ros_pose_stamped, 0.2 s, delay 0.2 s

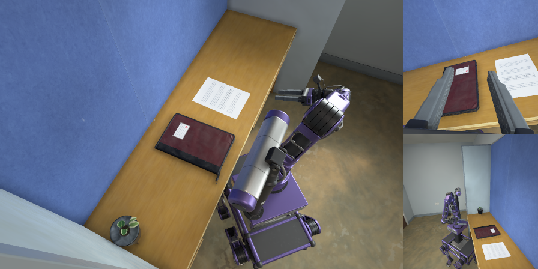R 288 -127 1123, 59 74 -30, 64 -67 -39, 50. Camera -310 402 2100, 47 -13 -87, -33 -94 -4
pose: {position: {x: 0.2880, y: -0.1268, z: 1.1234}, orientation: {x: -0.784, y: -0.192, z: -0.467, w: 0.360}}
gripper: {position: 0.0500}

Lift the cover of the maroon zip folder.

pose: {position: {x: 0.3095, y: -0.1160, z: 1.0795}, orientation: {x: -0.844, y: -0.182, z: -0.377, w: 0.336}}
